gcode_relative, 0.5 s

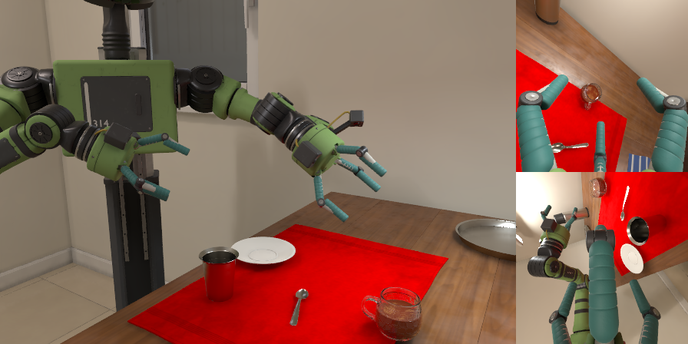R 449 125 229, 13 89 -44, 32 -46 -83, 102. L 561 444 217, 59 59 -55, 64 7 76, 102. Camera 1202 121 421, -95 19 -23, 20 98 0

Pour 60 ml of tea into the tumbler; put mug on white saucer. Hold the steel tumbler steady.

T1 G91 G1 X1.5 Y22.4 Z-47.3 A-11.3 B-15.0 C10.1 S102.0
T2 G91 G1 X29.6 Y-4.0 Z-61.0 A-12.7 B-0.6 C8.8 S102.0
